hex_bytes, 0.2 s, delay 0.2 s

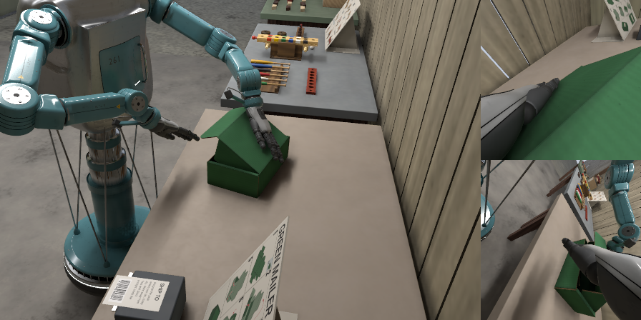R -175 686 1106, 28 92 -26, 53 8 85, 30, tips 56 103 75, 27 144 96, 4 154 102. L 51 713 1196, -32 92 -21, -78 -13 62, 30, tips 55 -104 75, 27 -144 96, 5 -154 101. Base. Camera 777, 1 53 85, 100 -3 0

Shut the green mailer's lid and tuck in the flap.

6FF8C17D479667A61CAE68008008008008008008008008008008008007F88077F6B858008008007FF80F8068007F77F2800800800
